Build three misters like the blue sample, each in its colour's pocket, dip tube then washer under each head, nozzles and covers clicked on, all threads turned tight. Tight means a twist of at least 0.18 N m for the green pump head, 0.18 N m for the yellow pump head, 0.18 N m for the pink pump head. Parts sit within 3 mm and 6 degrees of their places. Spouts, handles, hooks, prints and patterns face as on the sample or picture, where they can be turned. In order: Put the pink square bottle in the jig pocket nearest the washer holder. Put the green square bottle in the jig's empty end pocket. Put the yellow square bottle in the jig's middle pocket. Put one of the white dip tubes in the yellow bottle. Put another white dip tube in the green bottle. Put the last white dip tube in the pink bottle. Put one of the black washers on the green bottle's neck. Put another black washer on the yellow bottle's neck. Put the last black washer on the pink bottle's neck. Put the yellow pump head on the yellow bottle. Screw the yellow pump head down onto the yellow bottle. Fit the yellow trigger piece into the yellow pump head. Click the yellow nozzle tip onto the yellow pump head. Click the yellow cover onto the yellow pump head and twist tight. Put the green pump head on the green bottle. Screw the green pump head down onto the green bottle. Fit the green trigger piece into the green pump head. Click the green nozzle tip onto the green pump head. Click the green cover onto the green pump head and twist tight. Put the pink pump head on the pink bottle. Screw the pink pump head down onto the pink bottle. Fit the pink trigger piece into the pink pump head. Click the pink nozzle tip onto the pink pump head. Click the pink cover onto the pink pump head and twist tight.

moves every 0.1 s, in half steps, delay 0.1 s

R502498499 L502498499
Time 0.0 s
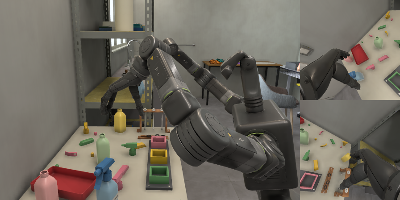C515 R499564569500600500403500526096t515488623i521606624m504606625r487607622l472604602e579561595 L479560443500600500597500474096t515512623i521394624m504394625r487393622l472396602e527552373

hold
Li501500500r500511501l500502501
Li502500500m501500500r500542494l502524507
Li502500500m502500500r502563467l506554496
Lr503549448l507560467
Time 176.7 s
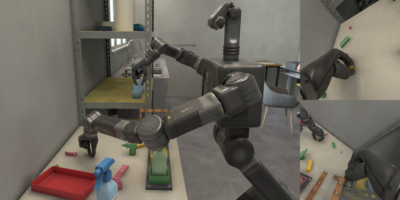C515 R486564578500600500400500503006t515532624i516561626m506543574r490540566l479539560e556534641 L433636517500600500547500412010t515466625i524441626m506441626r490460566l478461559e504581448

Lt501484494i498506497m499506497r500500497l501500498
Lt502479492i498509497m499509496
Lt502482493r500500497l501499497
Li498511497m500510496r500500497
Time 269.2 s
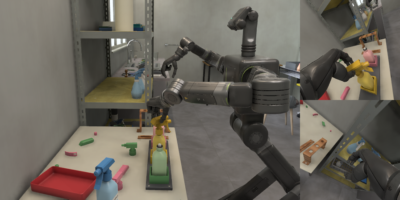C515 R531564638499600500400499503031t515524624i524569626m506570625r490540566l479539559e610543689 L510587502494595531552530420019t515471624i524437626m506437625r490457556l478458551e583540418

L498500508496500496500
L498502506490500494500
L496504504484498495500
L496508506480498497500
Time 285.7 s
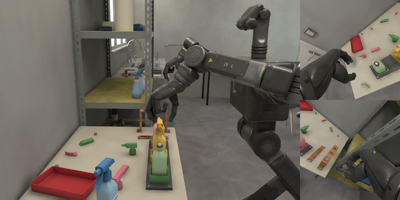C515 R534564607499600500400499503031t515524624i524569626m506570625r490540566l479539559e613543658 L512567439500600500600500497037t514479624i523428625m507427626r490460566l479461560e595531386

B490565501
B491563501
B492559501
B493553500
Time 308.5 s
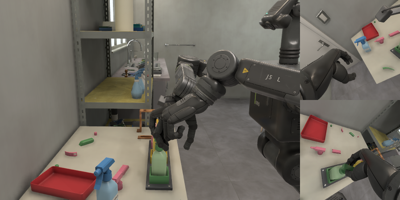C515 R509592467499600502430498571013t514531624i524558625m506561625r490543556l478542551e542535525 L517567396500600500600500497037t514479624i523428625m507427626r490460566l479461560e600530344

hold
R504498502t503511497i499495498m500496498
R504496502t500502500i500499500m500499500
R504488502t500499500i500501500m500501500
R502478502500496498500t500499500i500501500m500501500
R502470502500480500500t500498500i500502500m500502500
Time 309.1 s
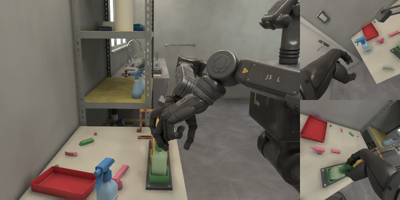C515 R509591467499600502430498571017t514529625i524559626m507562625r490543556l478542551e542535525 L517567396500600500600500497037t514479624i523428625m507427626r490460566l479461560e600530344

R502470502500458500500t500498500i500503500m500503500e503464532
R502478502500422500500t500493500i500510500m500507500r500498502l500499502e504464564
R502488502500392500500t501490500i500513500m500510500r500499504l500499503e507474596
R502494502498374500500t501493500i499511500r500498507l501498506e509494612
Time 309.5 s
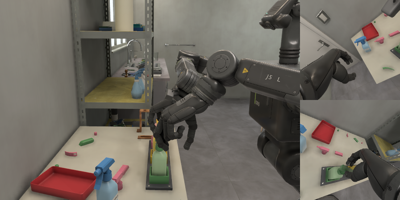C515 R509586466499600502408498540028t514524625i524566626m507568625r490542557l478541552e542529537 L517567396500600500600500497037t514479624i523428625m507427626r490460566l479461560e600530344

R502498502500372500500r500500504l501499504
R502494500498380500500r500500503
R504500500498388500500r500500502l500500502
R504498500498396500500e514530562
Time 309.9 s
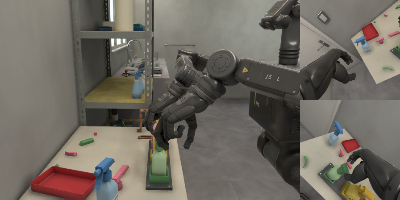C515 R509586466499600501409499458040t515519625i524575626m507574625r490542563l478540556e545532557 L517567396500600500600500497037t514479624i523428625m507427626r490460566l479461560e600531344

R502498500498402500500r500500502
R502498500498410500500l501500501
R502500502498412500500r500499501l501500501
R502498504498412500500r500499501e492540488
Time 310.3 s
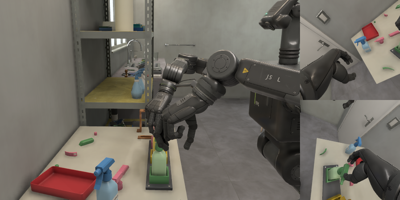C515 R510586466499600500454499411040t515519625i524575626m507574625r490541565l479539558e546539562 L517567396500600500600500497037t514479624i523428625m507427626r490460566l479461560e600531344

R502498504498410500500l500500501
R502498502500404500500e483534448
R504498502500394500500
R504498502498394500500
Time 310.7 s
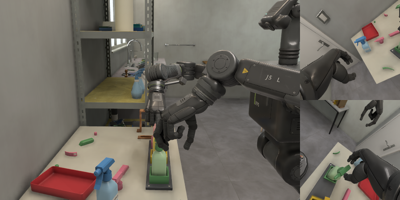C515 R510586466500600499507499400040t515519625i524575626m507574625r490540566l479539559e544545557 L517567396500600500600500497037t514479624i523428625m507427626r490460566l479461560e600531344

R504504502498400500500
R504502502498424502500e488494418
R504500502500460502500
hold
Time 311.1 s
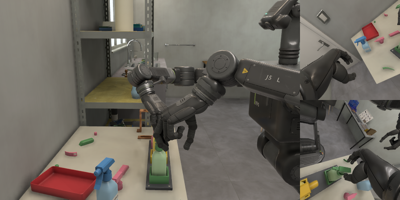C515 R510586466501600497569497428040t515519625i524575626m507574625r490540566l478539559e541547539 L517568396500600500600500497037t514479624i523428625m507427626r490460566l479461560e600531344

hold
hold
R500512502t500504500i500496500m500497500
R500524502502502502500t500509500i500491500m500492500
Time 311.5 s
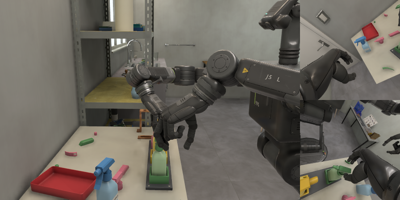C515 R510586466501600498571498429040t515519625i524574626m507574625r490540566l478539559e541547538 L517567396500600500600500497037t514479624i523428625m507427626r490460566l479461560e600531344

R502528502t500512500i500487500m500488500
R502522504t500512500i500487500m500488500
R502512502t500503499i500497499m500499499
R502504502500504500500t501508497i499497498m499498498r500500499l500500499
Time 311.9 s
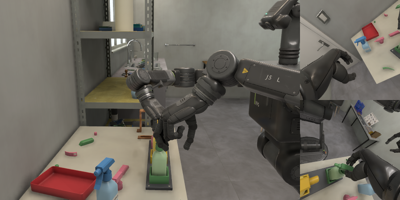C515 R510592466500600499570499429016t514530625i524560626m507563626r490540566l478539559e541550539 L517567396500600500600500497037t514479624i523428625m507427626r490460566l479461560e600531344

R502502502500528500500t502514495i499496497m499495497r500500497l501500497
R502500502500558500500t502515495i499494498m499492497
R500500502500588500500r500500497l501501497e514496588
R500498502498606500500t502513496r500500497
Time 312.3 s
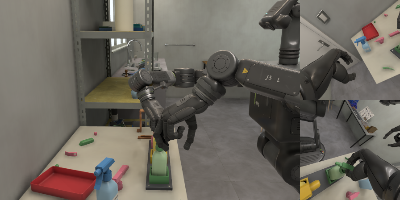C515 R510592466500600499550499413014t515533623i523560624m506563624r490540563l479540557e542550549 L517567396500600500600500497037t514479624i523428625m507427626r490460566l479461560e600531344

R502498502498604500500i499494498m500493498l500500498e520456580
R502498500498594500500r500500497l500500498
R502498500498586500500
R502498500498582500500r500501497l500501498
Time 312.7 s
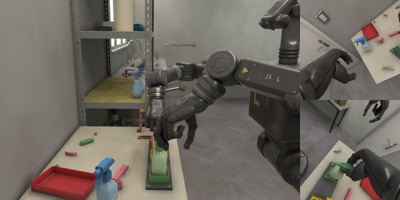C515 R510592466499600499483499401014t515532623i523560624m506563624r490540559l479540554e546541561 L517567396500600500600500497037t514479624i523428625m507427626r490460566l479461560e600531344

R502498500500580500500
R502498500500580500500e498486490
R500498500500578500500t501513496r499501499l500501498
R500498502498574500500
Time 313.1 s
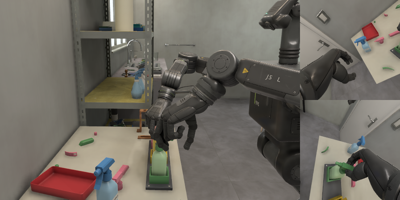C515 R510592466498600500435499424014t515532624i523560624m506563625r490541557l478541552e546536561 L517567396500600500600500497037t514479624i523428625m507427626r490460566l479461560e600531344

R500496502500550500500
R500496502500524500500r500501499
hold
hold
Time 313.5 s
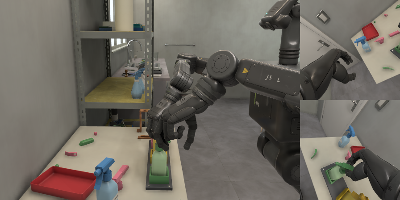C515 R509592466498600500416499446014t514532624i523560624m506563625r490542556l478542551e545535558 L517567396500600500600500497037t514479624i523428625m507427626r490460566l479461560e600531344

R502498502
Li500498501m500501500
Lt500506501i499491502m499508497
Lt500518502i496479502m498520481
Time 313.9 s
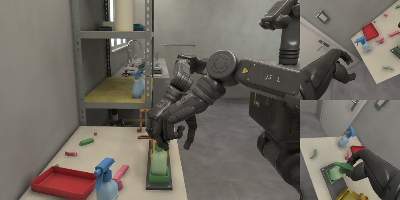C515 R509592466498600500416499446014t514532624i523560624m506563625r490543556l478542551e545535558 L517567396500600500600500497039t514481624i523425626m506430625r490460566l479461560e600531344

Lt501527500i494473499m499527462
Lt501525497i494478496m501518457
Li496488497
Lt500507498m501502491
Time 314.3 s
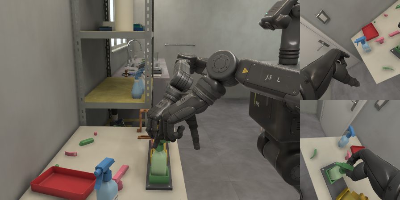C515 R509592466498600500416499446014t514532624i523560624m506563625r490543556l478542551e545535558 L517567396500600500600500497068t515510624i516397625m506456578r490460566l479461560e600531344

Lm500500496
hold
hold
hold
hold
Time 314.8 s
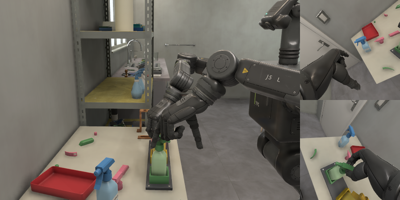C515 R509592466498600500416499446014t514532624i523560624m506563625r490543556l478542551e545535558 L517567396500600500600500497072t515512623i516394624m506456574r490460566l479461560e600531344

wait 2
R502496502t501507498i500497499m500497499 L504518514504504500500t500489502i499512502
Rt499500500i500499500m500499500 L505544526508510500500t500484502i499518502
Rt500499500i500501500m500501500 L507576544518518498500t500485501i500516501
R502494502t500499500i500502500m500502500 L505594556526526497500t500490500i500512500
R502484502t500499500i500503500m500503500 L508608566534534495500t500490500i500511500
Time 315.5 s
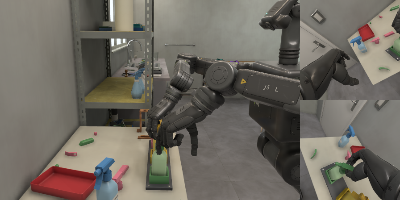C515 R509592466498600500416499446017t514530624i523561625m506564625r490543556l478542551e545535558 L518578402501600508599500489047t515496625i515413625m506456574r490460566l479461560e600535343

R502474504t500498500i500503500m500503500 L508614568538540491500t500488500i500512500
R502460514500502500500t500495500i500505500m500504500r500500503l500499503 L508618568540542489500t500490500i500510500
R505452532500504500500t501495500i500505500r500499504 L504618564540540487500t500491500i500505500
R510450566500510500500i500505500m500502500r500498507l501498506 L502618562536536485500t500500499i500504499
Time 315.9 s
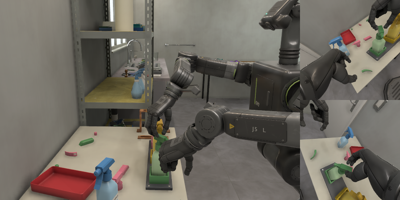C515 R509586468498600500415499447025t514527624i523566624m506568625r490542558l478541552e546532560 L519601416514594531593499462027t515483625i515426626m506456574r490460566l479461560e593539344

R515458598500514500500i500503501l500499503 L502614558530532487500t501495499i501509499m500500498r500500498l500500498
R515464620500518500500r500501503l501498503e550482593 L501594544522524491500t500497500i500501500m500500501r500500501l501500500
R517470628500522500500r500500502l501499503e561486598 L503570528514514494500t500497500i500501500m500500501r500500501
R519472630500524498500t500499500r500500502e566492592 L502536512508506498500i499496500l500500501
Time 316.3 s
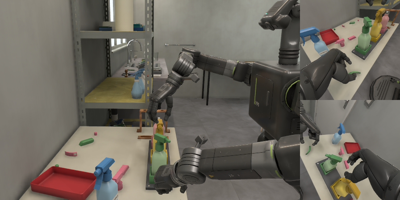C515 R512579487498600500410498456030t515525624i523570625m506569625r490541564l479539557e556528578 L520622426529585543583500444020t515479624i516431625m506457574r490460566l479461559e581549350

R519476628500526498500e570500586
R517476628500526498500r500499501e576504582 L502498502500500500500
R517480630502528498500l500500501e582506580
R515480630502528498500e584512572
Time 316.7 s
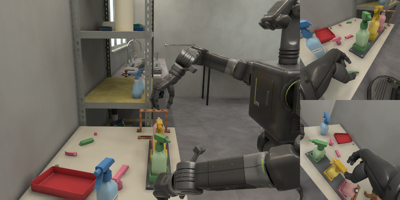C515 R515574512499600500404499473030t515524624i523570625m506569625r490540566l479539559e571529595 L520625427531584545582500443021t515478624i515428625m506456574r490460566l478461560e580551350

R515480630502528498500e586514564
R517480630500526500500e592520560
R517480628500524500500e591522552
R517480626500520500500e587526542
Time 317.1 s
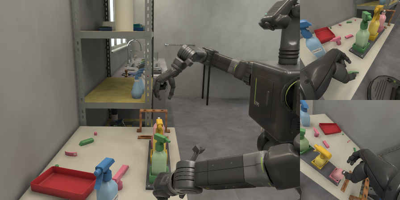C515 R518570538499600500400499491031t515524624i523570625m506569625r490540566l479539560e590533607 L520625427531584545582500443021t515478624i515428625m506456574r490460566l478461560e580551350

R515480616500516498500e579520532
R513482596500512498500e563518522
R510488566502508500500
R505492536502504500500
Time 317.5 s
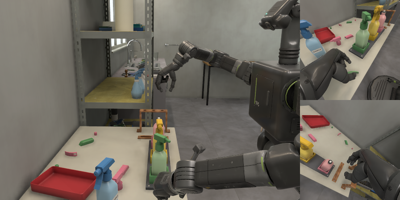C515 R521567560500600499400500501031t515524624i523570625m506569625r490540566l479539560e603537612 L520625427531584544582500443021t515478624i515428625m506456574r490460566l478461560e580551350

hold
hold
hold
hold
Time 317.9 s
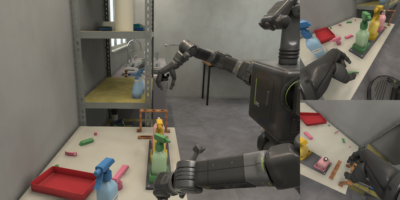C515 R521566563500600500400500502031t515524624i523570625m506569625r490540566l479539560e604537613 L520625427531584544582500443021t515478624i515428625m506456574r490460566l478461560e580551350

hold
R500500498
R500500496
hold
hold
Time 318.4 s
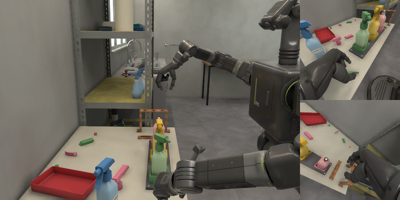C515 R521567562500600500400500502031t515524624i523570625m506569625r490540566l479539560e603537612 L520625427531584544582500443021t515478624i515428625m506456574r490460566l478461560e580551350

R500498500
hold
L500506500t500495500i500504500
L500522498500502500500
L502536498i500504500
L502544498t500496500i500504500
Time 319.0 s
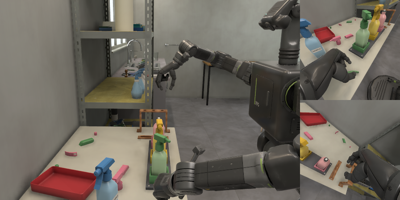C515 R521567562500600500400500502031t515524624i523570625m506569625r490540566l479539560e603537612 L520628427531584544582500442016t515474624i515431625m506457574r490460566l478461560e579553351

L500542500i500504500
L500534498t500497500i500504500e490514508
L500522500t500496500i500504500
Li500504500
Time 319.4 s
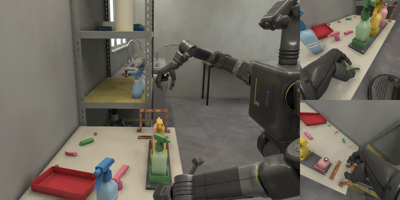C515 R521567562500600500400500502031t515524624i523570625m506569625r490540566l479539560e603537612 L520636427532584544582500442010t516471624i515435625m506457574r490460566l478461560e578556352

Lt499496500i500504500
Lt499496500i500504500
L502498498t500496500i501504500
Lt500496500i500505500
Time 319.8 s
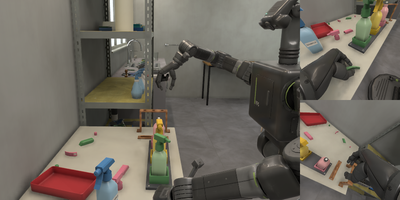C515 R521567562500600500400500502031t515524624i523570625m506569625r490540566l479539560e603537612 L520636427531584544582500442002t515466624i516440625m506456574r490460566l478461560e578556352

Lt500496500i500504500
Lt500496500i501505500
Lt500499499i500502499
Lt500495498i501506498m500500499r500500499l501500499
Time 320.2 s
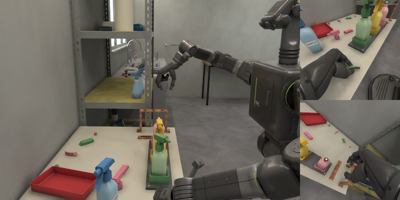C515 R521567562500600500400500502031t515524624i523570625m506569625r490540566l479539560e603537612 L520636427531584544582500442000t515463625i516444626m506456574r490460566l478461560e578556352

Lt501490496i502510496m500500497r500500497l501500497
Lt501489496i502510496
Li501510496m500500497r500500497l501500497
Lm500500497r500500497l501500497
